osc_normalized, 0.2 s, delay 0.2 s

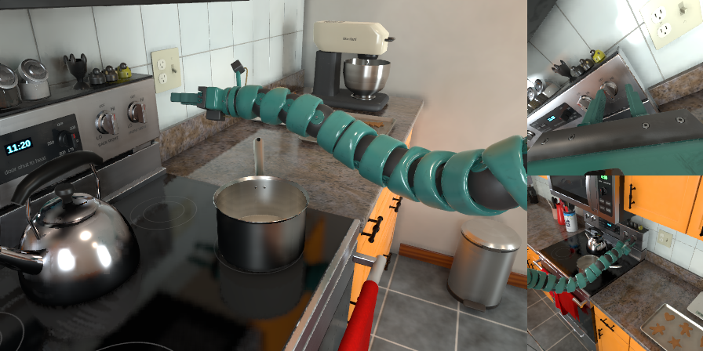R 614 -817 226, 79 -61 -4, -58 -73 -37, 36. Camera 712 107 459, -28 -86 -43, -95 31 0

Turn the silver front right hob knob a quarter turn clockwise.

[0.059, -0.018, -0.072, -0.068, 0.083, -0.057, 0.34]
